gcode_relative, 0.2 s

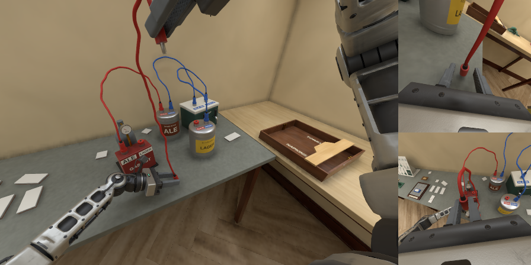R 392 -89 534, 71 41 -57, 50 -87 0, 17. L 496 -86 36, 5 -92 -40, -97 -13 20, 43. Base. Camera 121 -36 517, 76 -33 -56, -40 -92 0

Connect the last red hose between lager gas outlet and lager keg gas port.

T1 G91 G1 X0.0 Y0.0 Z0.0 A0.0 B0.0 C0.0 S0.1
T2 G91 G1 X0.4 Y-2.0 Z-0.5 A-0.1 B0.2 C0.3 S3.1
